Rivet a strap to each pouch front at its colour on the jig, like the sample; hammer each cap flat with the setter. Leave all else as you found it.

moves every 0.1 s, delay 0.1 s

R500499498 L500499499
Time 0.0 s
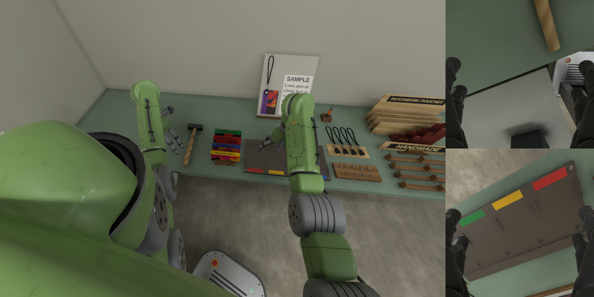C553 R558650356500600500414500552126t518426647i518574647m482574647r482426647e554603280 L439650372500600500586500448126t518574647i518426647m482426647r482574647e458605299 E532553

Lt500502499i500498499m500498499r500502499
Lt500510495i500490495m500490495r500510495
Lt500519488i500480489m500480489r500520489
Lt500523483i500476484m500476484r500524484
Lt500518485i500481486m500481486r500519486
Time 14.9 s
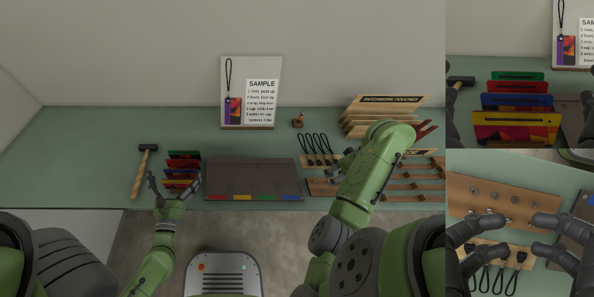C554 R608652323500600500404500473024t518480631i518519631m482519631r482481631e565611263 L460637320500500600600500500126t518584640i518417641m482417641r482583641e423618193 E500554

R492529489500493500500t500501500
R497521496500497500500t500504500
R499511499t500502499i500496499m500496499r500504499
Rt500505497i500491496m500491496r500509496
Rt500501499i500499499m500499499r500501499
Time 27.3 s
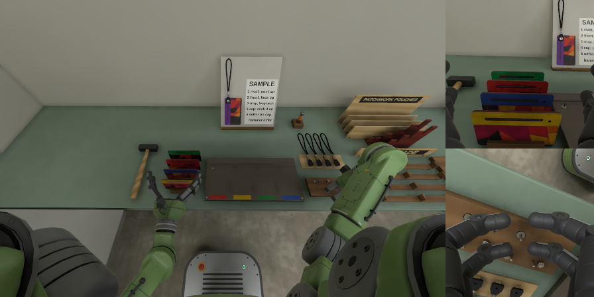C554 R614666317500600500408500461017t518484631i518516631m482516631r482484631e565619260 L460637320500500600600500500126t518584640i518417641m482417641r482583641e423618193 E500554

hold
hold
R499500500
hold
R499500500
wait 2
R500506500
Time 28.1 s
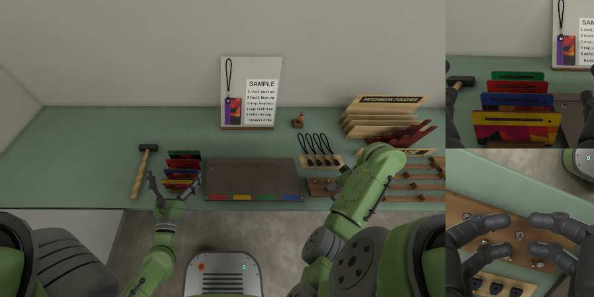C554 R614666317500600500408500461017t518484631i518516631m482516631r482484631e565619260 L460637320500500600600500500126t518584640i518417641m482417641r482583641e423618193 E500554

R499513500
R499514500501500500500
R500511500
R500506500
hold
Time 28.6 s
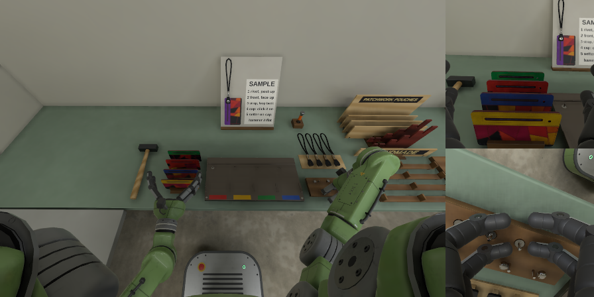C554 R613672317500600500408500461017t518484631i518516631m482516631r482484631e564622260 L460637320500500600600500500126t518584640i518417641m482417641r482583641e423618193 E500554

hold
Rt500502500i500497500m500497500r500503500
Rt500504500i500495500m500495500r500505500
Rt500504500i500495500m500495500r500505500
Rt500504500i500495500m500495500r500505500
Rt500504500i500495500m500495500r500505500
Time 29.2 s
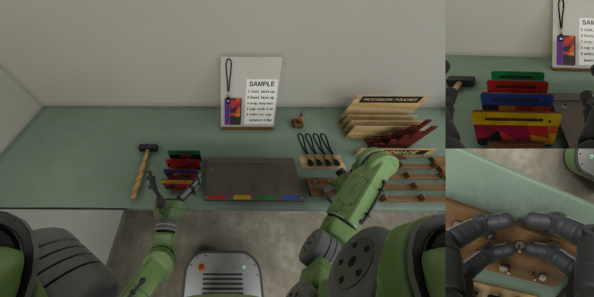C554 R613672318500600501408500461009t518487631i518512631m482512631r482488631e564622260 L460637320500500600600500500126t518584640i518417641m482417641r482583641e423618193 E500554

Rt500504500i500495500m500499500r500501500
Rt500504500i500495500m500500499r500500499
Rt500504499m500500499r500500499
Rt500500499i500499499m500498499r500502499
Rt500501498i500496497m500494498r500506498
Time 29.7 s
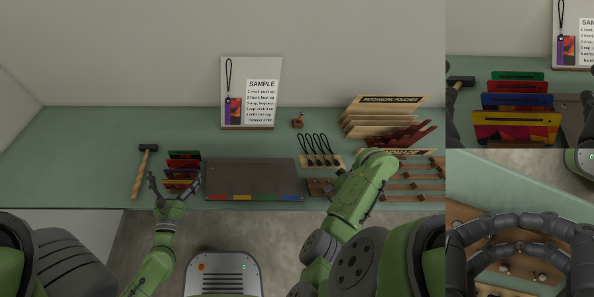C554 R613672318500600501408500461000t518493631i518506631m482511631r482488631e564622259 L460637320500500600600500500126t518584640i518417641m482417641r482583641e423618193 E500554

Ri500497497m500495498r500504498
Rt500502498i500495497m500493497r500507497
Rt500501499i500498499m500496498r500504498
R500498500
R500490500
R498480500e500487501 Le500501500
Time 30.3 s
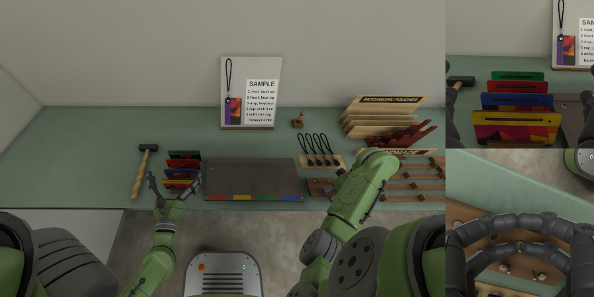C554 R613672318500600501408500461000t518492630i518505630m482511631r482489631e564622260 L460637320500500600600500500126t518584640i518417641m482417641r482583641e423618193 E500554

R487474503
R474475507
R461484511
R452495513
R448500514
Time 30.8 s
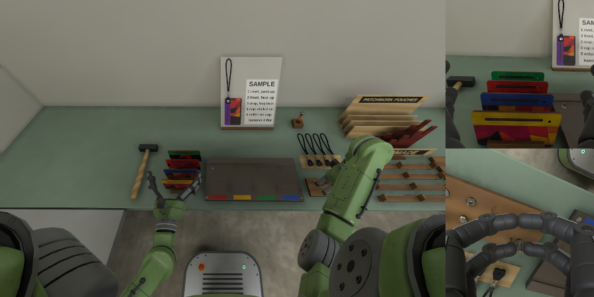C554 R600661321501600501408501461000t518492630i518505630m482511631r482489631e561617258 L460637320500500600600500500126t518584640i518417641m482417641r482583641e423619194 E500554

R448500514
R448500514
R448501514
R448500515
R448500515
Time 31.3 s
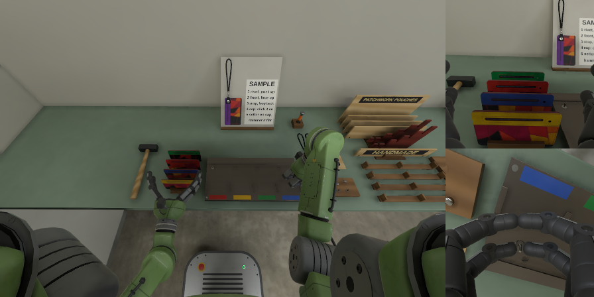C554 R572661329501600501408501461000t518492630i518505630m482511631r482489631e555619256 L460638320500500600600500500126t518584640i518417641m482417641r482583641e423619194 E500554

R449500514
R449500515
R448500515
R448500515500500501500
R448500515
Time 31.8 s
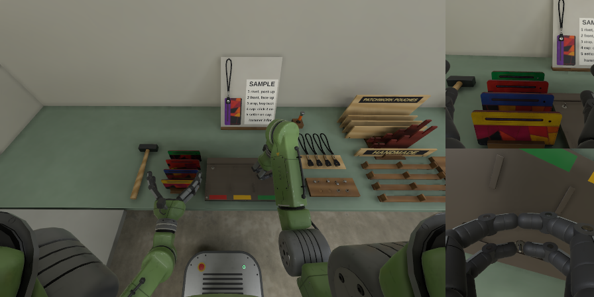C554 R543661337501600500408501461000t518492630i518505630m482511631r482489631e550621262 L460638320500500600600500500126t518584640i518417641m482417641r482583641e423619193 E500554

R449500514
R453503513
R459507511
R475511507
R490514503
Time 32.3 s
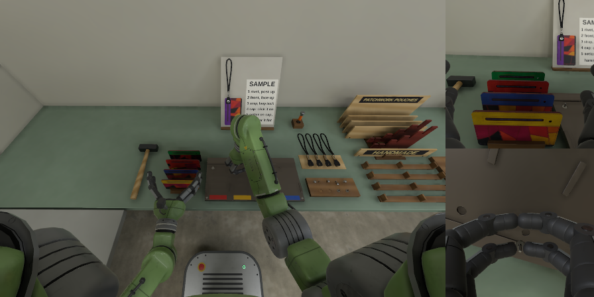C554 R518664343501600500408501461000t518492630i518505630m482511631r482489631e543622273 L460638320500500600600500500126t518584640i518417641m482417641r482583641e423619193 E500554

R498510501
hold
hold
hold
hold
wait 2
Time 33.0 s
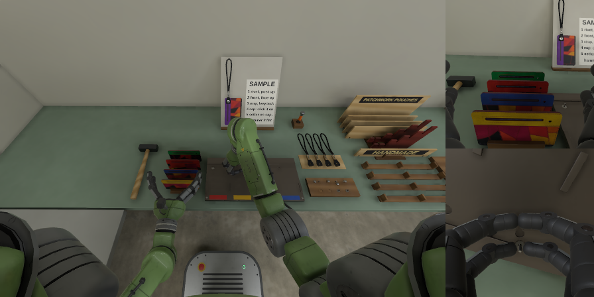C554 R517667344500600500408500461000t518492630i518505630m482511631r482489631e542624273 L460638320500500600600500500126t518584640i518417641m482417641r482583641e423619193 E500554

R501500499
hold
hold
R501499499
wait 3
R500508500
R500515500
R500515500
R500511500
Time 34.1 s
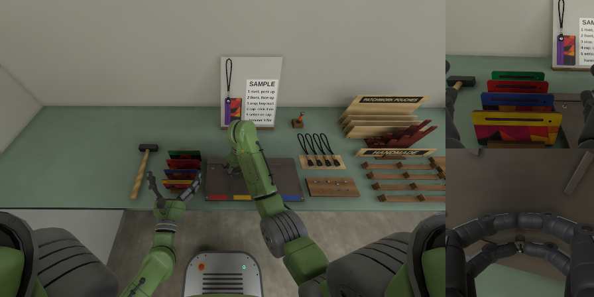C554 R517670344500600500408500461000t518492630i518505630m482511631r482489631e542626273 L460638320500500600600500500126t518584640i518417641m482417641r482583641e423619193 E500554

R500506499
R501502499
Ri500497499m500497499r500503499
Rt500502499i500496498m500496498r500504498
hold
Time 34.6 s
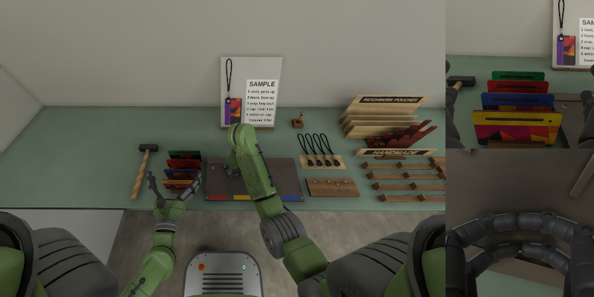C554 R517673344500600501408500461000t518492630i518505630m482508629r482491630e542627273 L460638320500500600600500500126t518584640i518417641m482417641r482583641e423619193 E500554

Rt500499500i500500499m500499499r500501499
Rt500495501i500506501m500504501r500496501
Rt500492501i500510501m500508501r500493501
Rt500492501i500510501m500508501r500493501
Rt500494501i500509501m500507501r500493501
Rt500495501i500507501m500505501
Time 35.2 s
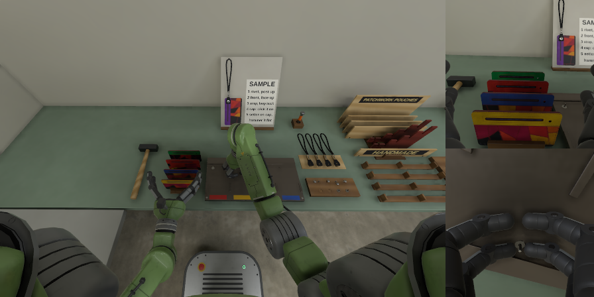C554 R517673344500600501408500461010t518486630i518512629m482513630r482487630e542627273 L460638320500500600600500500126t518584640i518417641m482417641r482583641e423619193 E500554

Rr500496501
R501500499t500498502i500504502m500503502
R501491499
R503481498t500503500i500499500m500499500r500502500
R512475496t500506498i500494497m500494497r500506498e504485498 Le500501500
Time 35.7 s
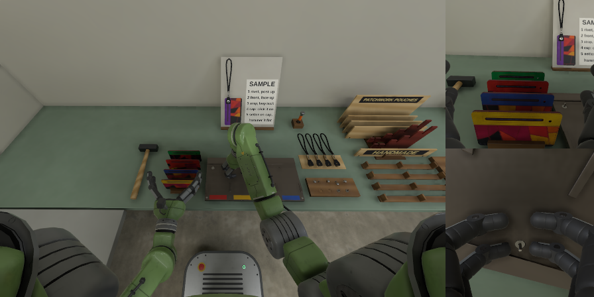C554 R517672344500600500408500461022t518482631i518519631m482518631r482482631e542627273 L460638320500500600600500500126t518584640i518417641m482417641r482583641e423619193 E500554

R524475493i500493497
R538483490t500500499i500499500m500499500r500501500
R548493487t500497501r500498502
R551499486r500497501
R551500487t500499501i500501501
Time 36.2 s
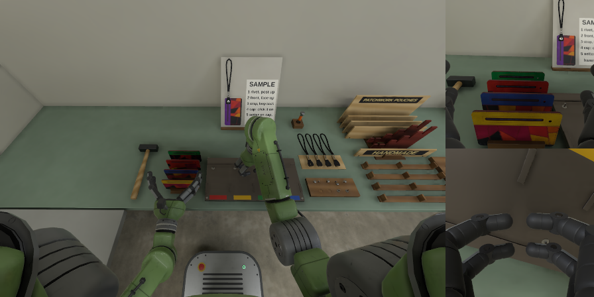C554 R533662340500600501408500461014t518485630i518515630m482515630r482486630e547622267 L460638320500500600600500500126t518584640i518417641m482417641r482583641e423619193 E500554

R551499487
R551499487
R552500486
R552500486
R552499487
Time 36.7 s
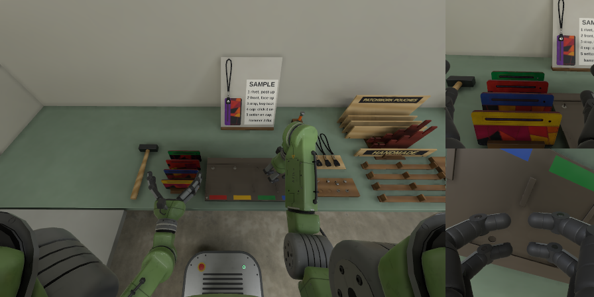C554 R561662333499600501408500461016t518484631i518516631m482515630r482484630e553621259 L460638320500500600600500500126t518584640i518417641m482417641r482583641e423619193 E500554

R551499487
R551499487
R552500486
R552499487
R552499487
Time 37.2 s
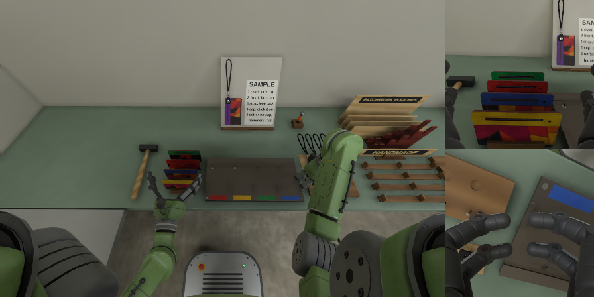C554 R589661326499600501408499461016t518484631i518516631m482515630r482484630e558619258 L460638320500500600600500500126t518584640i518417641m482417641r482583641e423619193 E500554

R551499487
R550500487e518492508 Le500501500
R546503488
R539506490
R525511494
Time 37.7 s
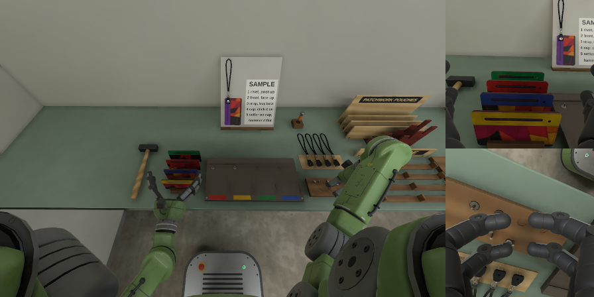C554 R616662319499600500408499461016t518484631i518516631m482515630r482484630e567616262 L460638320500500600600500500126t518584640i518417641m482417641r482583641e423620193 E500554

R510514497
R502510499
hold
hold
hold
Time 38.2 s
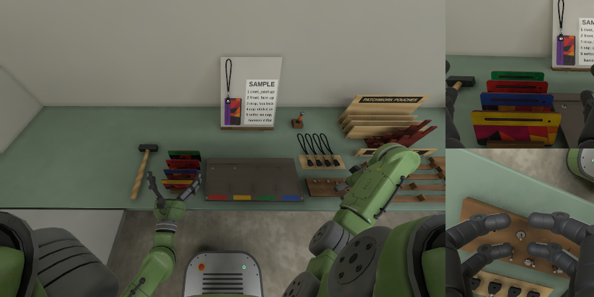C554 R623667317500600500408500461016t518484631i518516631m482515630r482484630e570618263 L460638320500500600600500500126t518584640i518417641m482417641r482583641e422620193 E500554

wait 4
R499499499
hold
R499500500
hold
hold
R500506500
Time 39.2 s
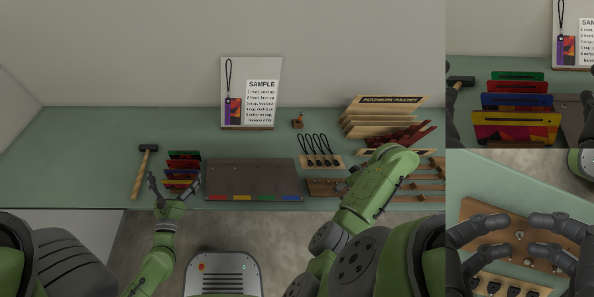C554 R622667318500600500408500461016t518484631i518516631m482515630r482484630e569618263 L460638320500500600600500500126t518584640i518417641m482417641r482583641e423620193 E500554

R500513500
R500514500
R500511500
R500506499
R499501499500500500500
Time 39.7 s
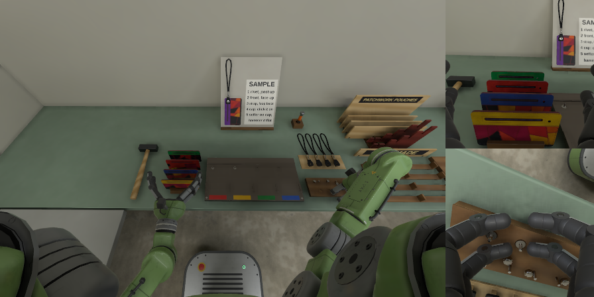C554 R622673318500600500408500461016t518484631i518516631m482515630r482484630e569621263 L460638320500500600600500500126t518584640i518417641m482417641r482583641e422620193 E500554

hold
Rt500503500i500497500m500498500r500502500
R500500500t500506500i500495500m500495500r500504500
Ri500495500r500504500
Rt500504500i500495500m500495501r500504501
Rt500503500i500495500m500495501r500504501
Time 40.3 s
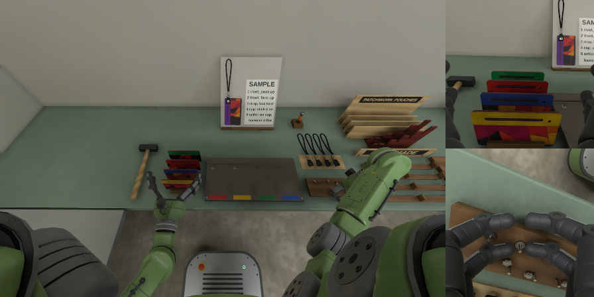C554 R622673318500600500408500461008t518489631i518512631m482512630r482487630e569621263 L460638320500500600600500500126t518584640i518417641m482417641r482583641e423620193 E500554

Rt500503500i500495500m500495500r500505500
Rt500504500i500495500m500500499r500500499
Rt500504500i500496500r500500499
Rt500500499i500498499m500496498r500504498
Rt500500498i500498497m500495498r500505498
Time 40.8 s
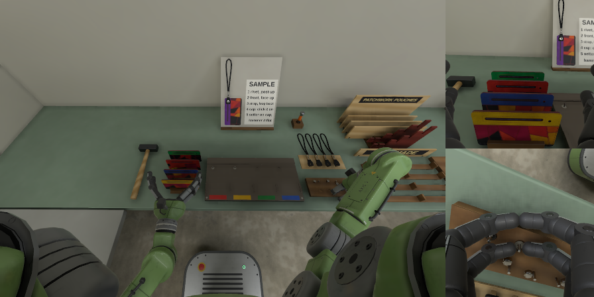C554 R623673318500600500408500461000t518493631i518507631m482510631r482488631e569621263 L460638320500500600600500500126t518584640i518417641m482417641r482583641e423620193 E500554

hold
Ri500498498r500505498
hold
R500498500
R500490500
R498480500
R488475503
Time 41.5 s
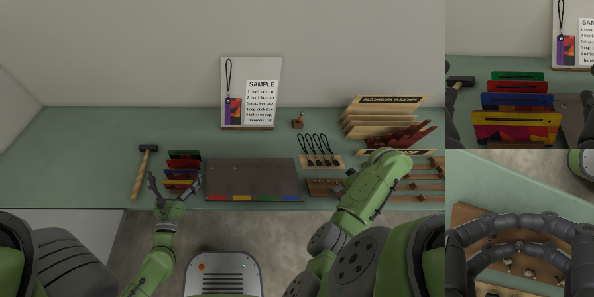C554 R622671318500600500408500461000t518493630i518506630m482510631r482488631e569620263 L460638320500500600600500500126t518584640i518417641m482417641r482583641e422620193 E500554

R476475508
R463483512
R454494515
R450500516
R450500516
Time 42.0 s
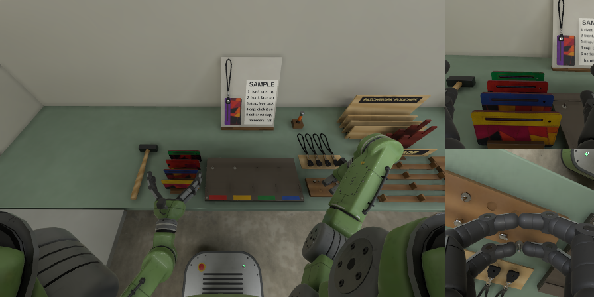C554 R607661323501600500408501461000t518493630i518506630m482510631r482488631e564617262 L460638320500500600600500500126t518584640i518417641m482417641r482583641e423620193 E500554

R450500516
R451500516
R451500516
R450500516
R450500516
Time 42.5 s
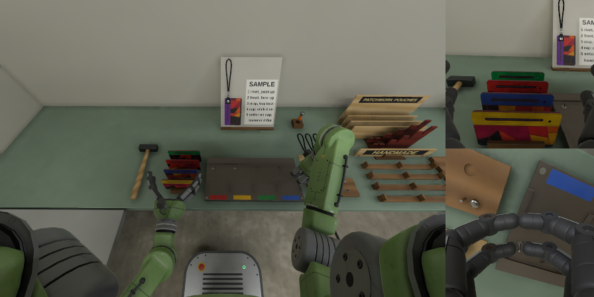C554 R580661331501600500408501461000t518493630i518506630m482510631r482488631e557619261 L460638320500500600600500500126t518584640i518417641m482417641r482583641e423620193 E500554

R451499517
R451500517
R451501516
R456503514
R463507512
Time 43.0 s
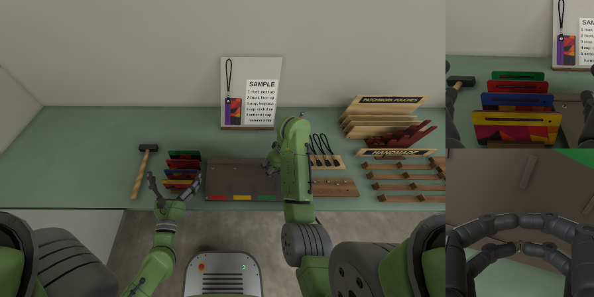C554 R553662340501600500408501461000t518493630i518506630m482510631r482488631e552621267 L460638320500500600600500500126t518584640i518417641m482417641r482583641e423620193 E500554

R477512508
R491514503
R498509500
hold
hold
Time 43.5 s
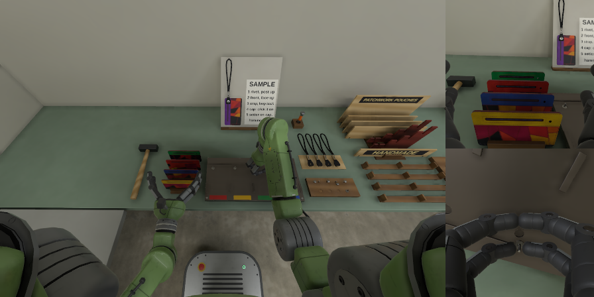C554 R541667344500600500408500461000t518493630i518506630m482510631r482488631e549624270 L460638320500500600600500500126t518584640i518417641m482417641r482583641e423620193 E500554

hold
hold
R501500500
R501501500
R501508499e500501499
R500515499e500503497
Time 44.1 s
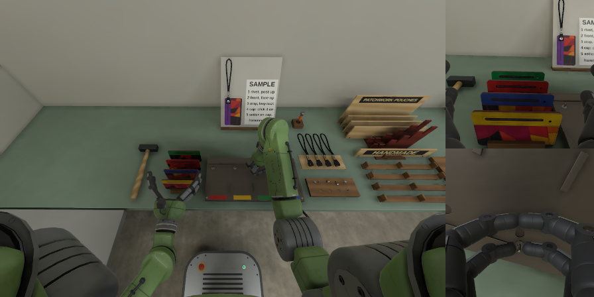C554 R542667344500600500408500461000t518493630i518506630m482510631r482488631e549624270 L460638320500500600600500500126t518584640i518417641m482417641r482583641e423620193 E500554

R500515499
R500512499
R500506500
hold
Ri500497499m500496499r500504499
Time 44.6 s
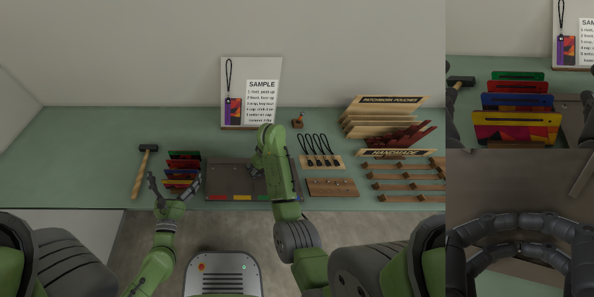C554 R541673344500600500408500461000t518493630i518506630m482508630r482490630e549626269 L460638320500500600600500500126t518584640i518417641m482417641r482583641e423620193 E500554

Rt500502499i500496498m500495498r500504498
hold
Rt500499500i500500499m500499499r500501499
Rt500495501i500506501m500505501r500497501
Rt500492501i500510501m500509501r500494501
Rt500492502i500510502m500509502r500493502
Rt500493501i500508501m500508501r500493501
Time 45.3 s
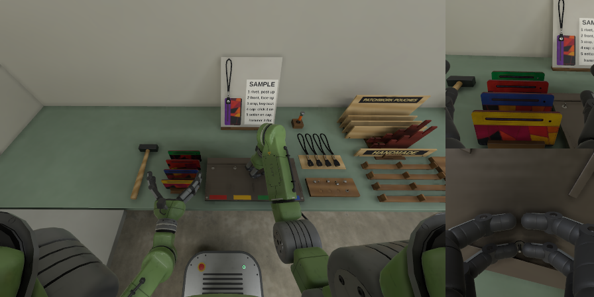C554 R541673344500600500408500461008t518488629i518511629m482512629r482488629e549626269 L460638320500500600600500500126t518584640i518417641m482417641r482583641e423620193 E500554

Rt500494501i500506501m500506501r500494501
Rt500496501i500505501
R501500499t500497502
R501492499i500503502m500502502r500498502
R502483499t500503500i500499500m500499500r500501500
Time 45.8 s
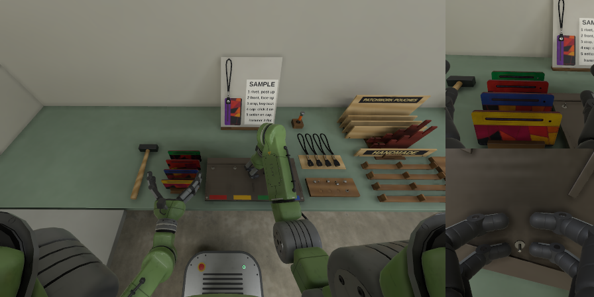C554 R541673344500600500408500461021t518481631i518519630m482518630r482482630e549626269 L460638320500500600600500500126t518584640i518417641m482417641r482583641e423620193 E500554

R510475496500501500500t500506497i500494497m500494497r500506497
R522473492i500493497
R535482489500502500500t500499500i500499500m500499500r500501500
R545493486500503500500t500498502m500502502r500498502
R549499485499503500500i500502502
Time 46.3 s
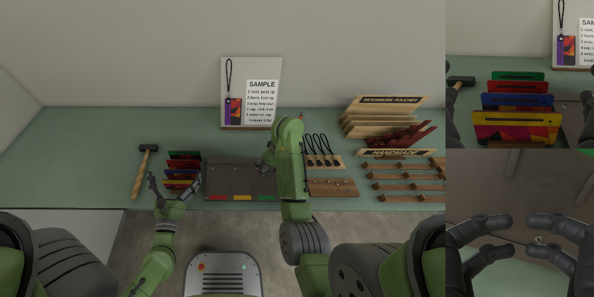C554 R553662341500600501407500463013t518485629i518514629m482514629r482486629e552621267 L460638320500500600600500500126t518584640i518417641m482417641r482583641e423620193 E500554

R549499485499503499500
R549499485500503499500
R548499485500503499500
R549499485500503499500
R549499485500504499500
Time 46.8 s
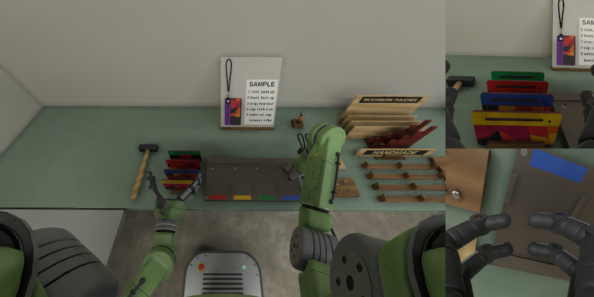C554 R580662333500600501405500469016t518484631i518516631m482516630r482484630e557620262 L460638320500500600600500500126t518584640i518417641m482417641r482583641e423620193 E500554

R549499485500504500500
R548499485499503500500
R548499485499503499500
R549499485500503498500
R549498485500503499500
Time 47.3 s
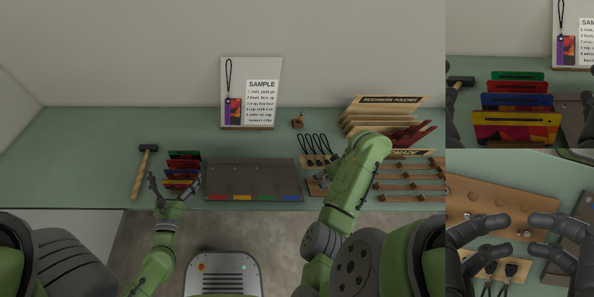C554 R607661324499600500403499475016t518484631i518516631m482516630r482484630e564618263 L460638320500500600600500500126t518584640i518417641m482417641r482583641e423620193 E500554

R547499485500503499500
R543503486500503499500
R535507489500503499500
R521511493
R509513497
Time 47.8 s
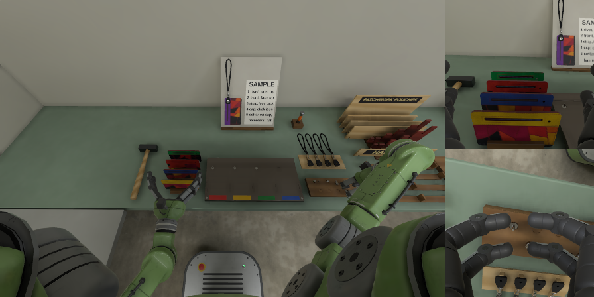C554 R629663318499600500402499480016t518484631i518516631m482516630r482484630e574617266 L460638320500500600600500500126t518584640i518417641m482417641r482583641e422620193 E500554

R502508499
R499502500
hold
hold
hold
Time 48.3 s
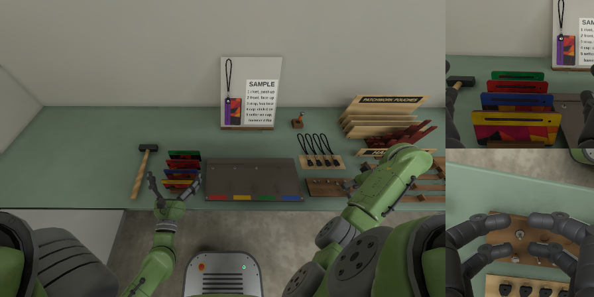C554 R631667317500600500402500480016t518484631i518516631m482516630r482484630e575619266 L460638320500500600600500500126t518584640i518417641m482417641r482583641e423620193 E500554

R500507499
R500514499
R500514500
R499511500
hold
